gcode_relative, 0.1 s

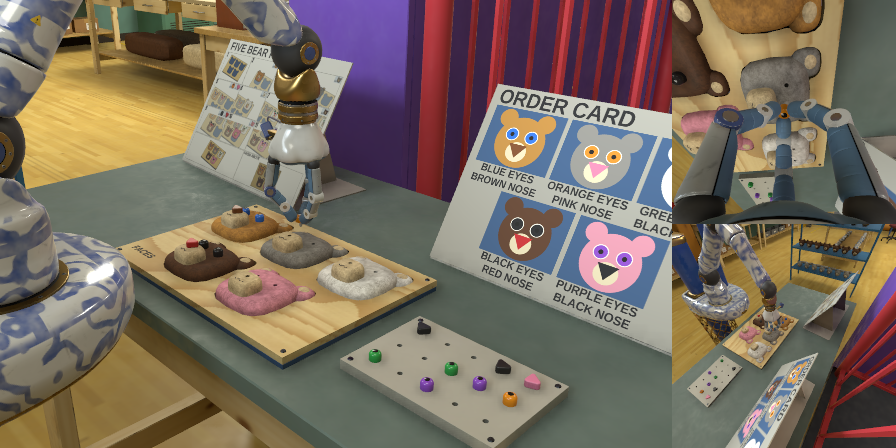R 513 -19 82, 0 -1 -100, 80 -60 1, 9, tips 0 -13 146, 11 6 146, -11 6 146. Base. Camera -158 -793 488, 64 66 -38, 72 -69 0

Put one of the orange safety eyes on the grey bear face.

G91 G1 X1.1 Y2.3 Z-4.5 A0.0 B0.0 C0.0 S0.0
